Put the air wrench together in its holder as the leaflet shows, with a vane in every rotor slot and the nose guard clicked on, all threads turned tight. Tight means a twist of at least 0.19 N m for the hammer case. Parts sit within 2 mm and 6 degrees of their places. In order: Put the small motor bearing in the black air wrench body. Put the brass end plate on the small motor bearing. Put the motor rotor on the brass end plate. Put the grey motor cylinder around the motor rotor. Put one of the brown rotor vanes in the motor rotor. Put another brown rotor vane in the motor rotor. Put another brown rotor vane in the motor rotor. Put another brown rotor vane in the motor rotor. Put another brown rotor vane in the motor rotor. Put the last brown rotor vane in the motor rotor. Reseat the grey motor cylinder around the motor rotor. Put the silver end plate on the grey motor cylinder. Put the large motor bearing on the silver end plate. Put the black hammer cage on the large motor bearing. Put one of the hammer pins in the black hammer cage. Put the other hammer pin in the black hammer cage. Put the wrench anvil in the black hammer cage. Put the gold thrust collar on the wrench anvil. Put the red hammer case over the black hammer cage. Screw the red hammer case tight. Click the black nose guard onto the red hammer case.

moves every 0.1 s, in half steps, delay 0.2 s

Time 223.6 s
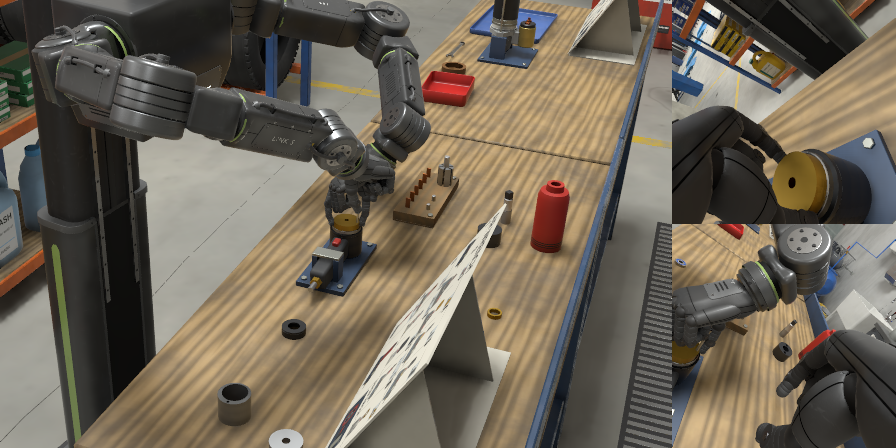C530 R514684595507599516566484573015t513520604i513559605m505536562r492534555l482533550e441615531 L508712630501598479600500502027t513488605i513434605m505462553r492464547l482465543e522648707

hold
hold
Lt501485497i501514498
Lt500495500i500505500
Lt500501500i500499500
L498496500t500501500i500499500
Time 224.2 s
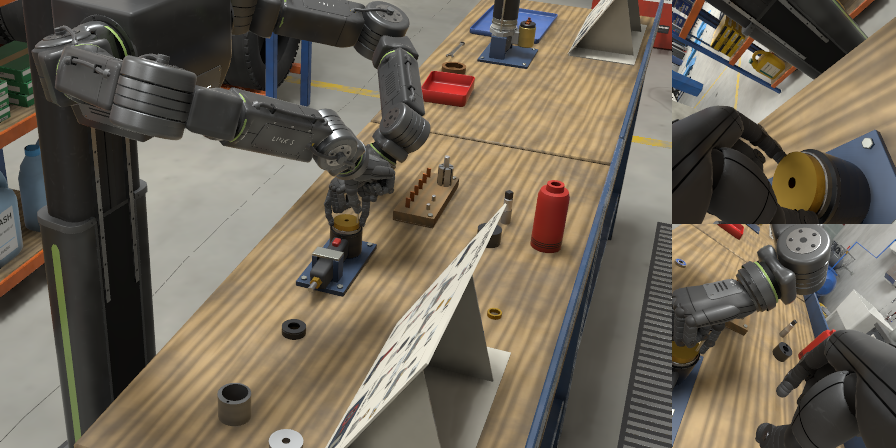C530 R514684595507599516566484573015t513520604i513559605m505536562r492534555l482533550e441615531 L508713630501598479600500502028t513488605i513433605m505462553r492464547l482465543e522648707

L498484500t500501500i500498500
L498470500t500502500i500498500
L498460500t500506500i500495500m500500501r500501501l500501501
L498458500t500505500m500501505r500502503
L498470500m500500505r500501505l500502504e504482499
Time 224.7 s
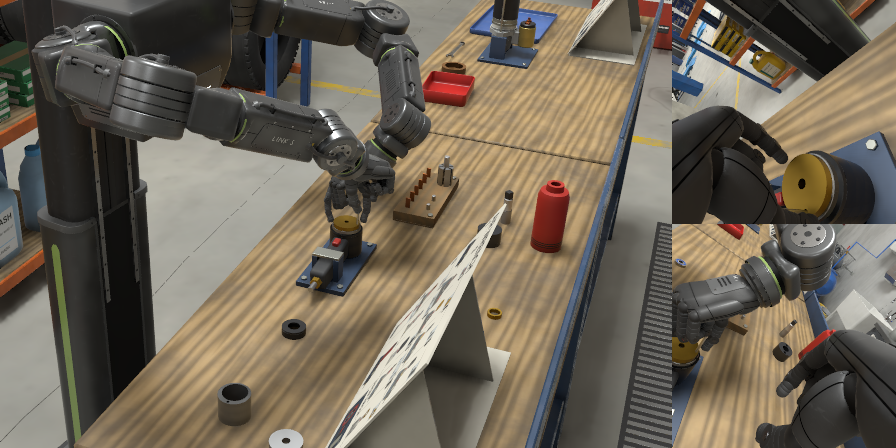C530 R514684595507599516566484573015t513520604i513559605m505536562r492534555l482533550e441615531 L508710630501598479600499502032t513491605i513430605m505462553r492464547l482465543e522647707

Lm500500505l500501503
Lm500500505r500500502l501501505
Lr500500502
Ll501500503
Lm500500501r500500502
